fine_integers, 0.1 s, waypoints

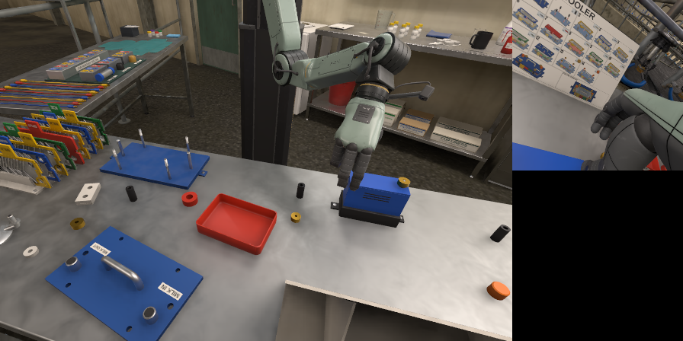R 580 318 149, 0 1 -100, 94 -34 0, 44, tips 20 24 149, 30 87 149, 8 88 149, -13 48 80. Camera 1079 192 518, -77 -16 -62, -21 98 2
57960,31829,14873,-25598,-18065,-146,4432,1955,2417,14857,3037,8736,14948,773,8781,14948,-1329,4841,7981

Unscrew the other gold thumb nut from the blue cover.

55453,40621,15417,-27609,-15020,7,4514,1967,2396,14862,3119,8782,14933,869,8863,14951,-1330,4831,7920
